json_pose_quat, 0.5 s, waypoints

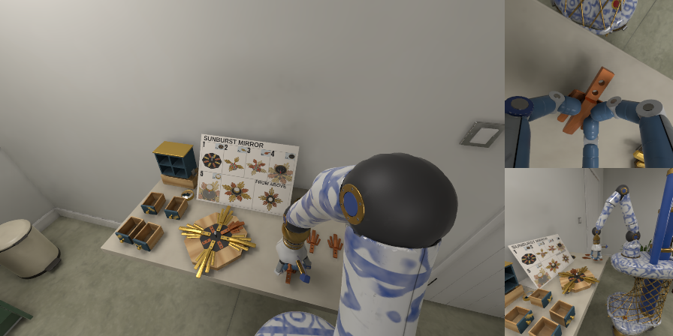R 357 54 39, -1 0 -100, 23 97 0, 10, tips 0 -19 132, 7 7 130, -8 7 130. Base. Camera 26 155 717, 78 4 -63, 5 -100 0
{"arm": {"position": [0.357, 0.054, 0.039], "rotation": [0.003, -0.117, -0.993, 0.001], "gripper": 0.010, "thumb": [0.000, -0.019, 0.132], "index": [0.007, 0.007, 0.130], "middle": [-0.008, 0.007, 0.130]}, "base": [0.000, 0.000, 0.000]}

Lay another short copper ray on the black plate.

{"arm": {"position": [0.421, 0.171, 0.069], "rotation": [0.004, 0.036, -0.999, -0.003], "gripper": 0.000, "thumb": [0.000, -0.007, 0.125], "index": [0.004, -0.002, 0.124], "middle": [-0.004, -0.001, 0.124]}}
